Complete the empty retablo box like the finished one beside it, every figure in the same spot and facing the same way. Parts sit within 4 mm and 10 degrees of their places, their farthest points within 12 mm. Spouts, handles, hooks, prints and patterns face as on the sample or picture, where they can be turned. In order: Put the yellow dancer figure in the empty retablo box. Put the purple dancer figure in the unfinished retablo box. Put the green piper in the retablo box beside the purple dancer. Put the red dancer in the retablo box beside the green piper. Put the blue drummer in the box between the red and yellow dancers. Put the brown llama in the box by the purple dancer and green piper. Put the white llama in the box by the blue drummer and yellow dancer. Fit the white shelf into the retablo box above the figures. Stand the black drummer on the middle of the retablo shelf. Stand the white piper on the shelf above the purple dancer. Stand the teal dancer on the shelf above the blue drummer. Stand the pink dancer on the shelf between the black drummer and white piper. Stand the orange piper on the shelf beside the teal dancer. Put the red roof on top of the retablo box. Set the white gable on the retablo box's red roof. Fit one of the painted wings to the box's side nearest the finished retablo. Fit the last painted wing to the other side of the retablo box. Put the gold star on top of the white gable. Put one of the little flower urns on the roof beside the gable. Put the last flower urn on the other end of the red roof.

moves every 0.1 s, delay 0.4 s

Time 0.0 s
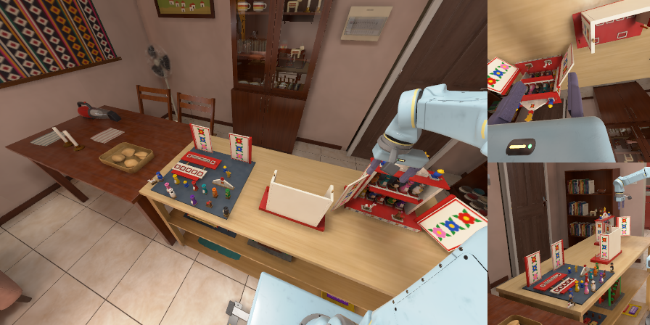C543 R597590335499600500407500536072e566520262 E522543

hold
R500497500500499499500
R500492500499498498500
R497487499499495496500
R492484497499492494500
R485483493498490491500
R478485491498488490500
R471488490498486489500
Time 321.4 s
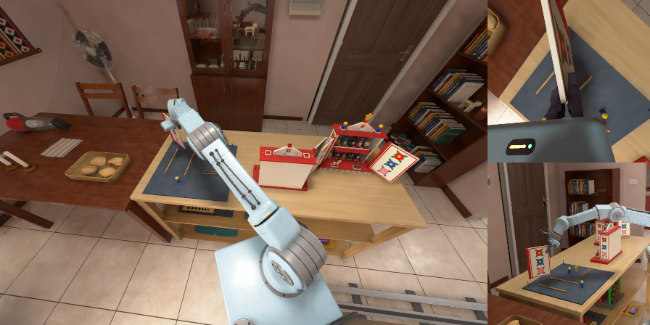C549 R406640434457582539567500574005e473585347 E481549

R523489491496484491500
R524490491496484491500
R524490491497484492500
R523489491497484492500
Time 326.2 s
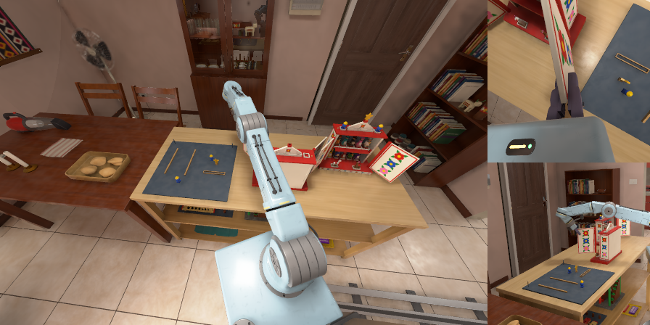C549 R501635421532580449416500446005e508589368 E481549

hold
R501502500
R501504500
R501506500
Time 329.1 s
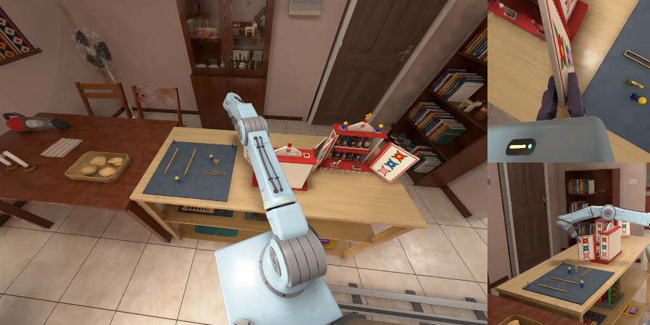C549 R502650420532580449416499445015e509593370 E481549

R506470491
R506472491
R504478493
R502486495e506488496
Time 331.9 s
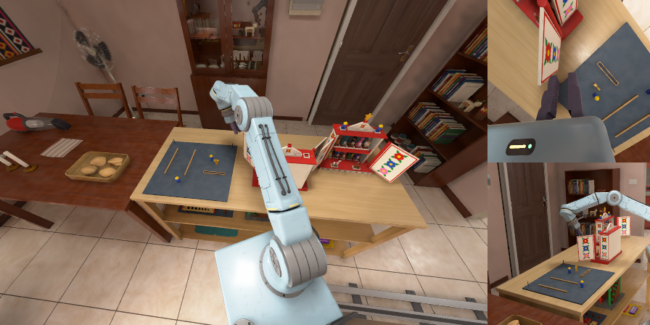C549 R491632413535586464440492421019e509570360 E481549

R484515498503491506500
R482517497503490507500
R482518497504490508500
R485516497503493506500
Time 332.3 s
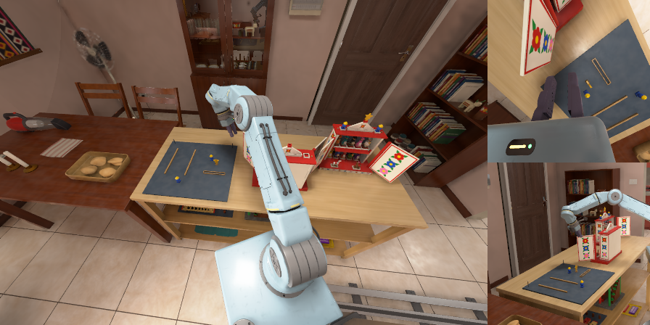C549 R486636412533589470450490414020e508568359 E481549

R488512497502495505500
R489512498502495505500
R488512498503495505500
R484517497504494507500
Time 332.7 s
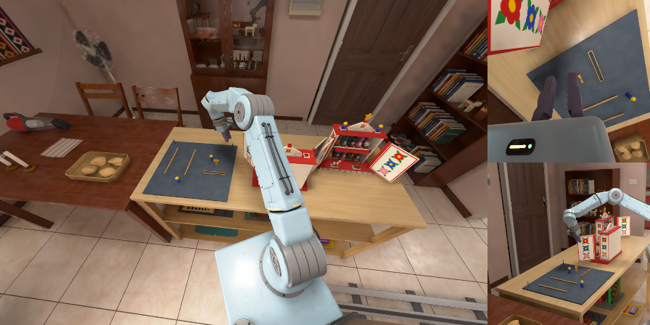C549 R478644410527594479464490407020e509567359 E481549

R480522497505492509500
R480521497505493509500
R483517498505495507500
R488513498504496505500
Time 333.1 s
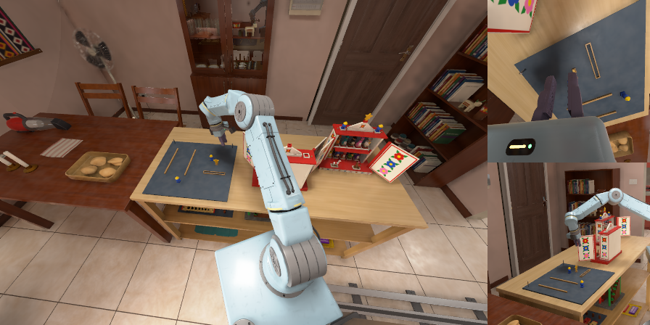C549 R473649409521596484472491404020e509567359 E481549

R491511498502497505500e505504503
R489517498503496506500e505508506
R487525498504496506500
R488530498503496505500
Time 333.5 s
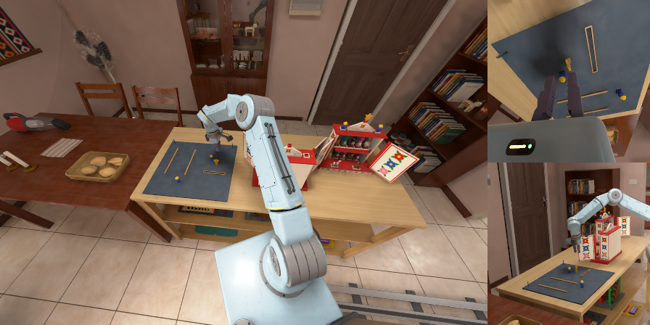C549 R465658408511599493482495402020e510568360 E481549

R492531499502497504500
R496525499
R499515499
R500506500
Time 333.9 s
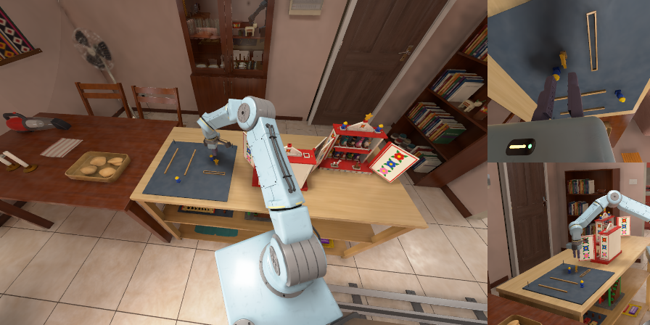C549 R460666407503600498488498401020e511571362 E481549

hold
R500501501
hold
hold
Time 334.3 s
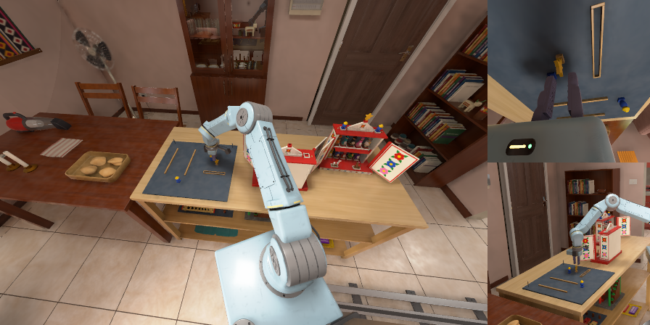C549 R458675406500600499490499400020e510577364 E481549

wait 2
R500504503
R500509506
R500515506
R500517505
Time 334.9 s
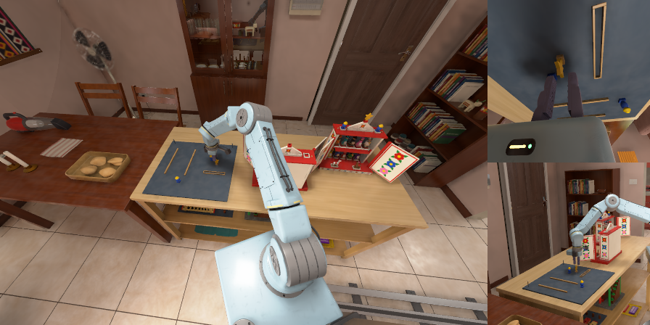C549 R458676407500600499490499400020e509577364 E481549

R500515503
R500509503
R500504502
hold
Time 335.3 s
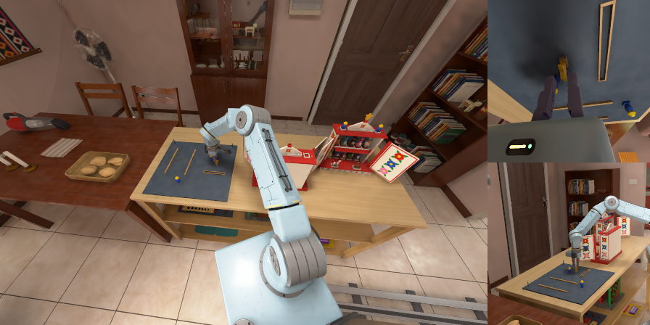C549 R458679409500600499490499401020e509581366 E481549

hold
R500500499500500500480
hold
hold
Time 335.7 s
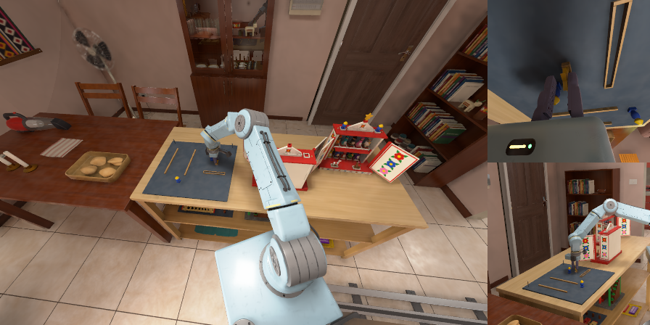C549 R458684410500600499490499400020e508585367 E481549

hold
hold
hold
hold
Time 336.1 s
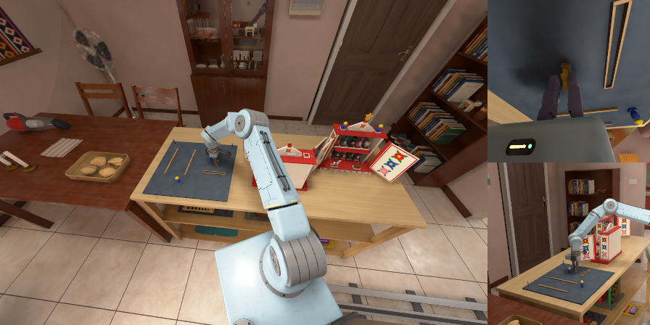C549 R458684410500600499490499400009e508585367 E481549

R500497500
R500494500
R500490500
R500488500
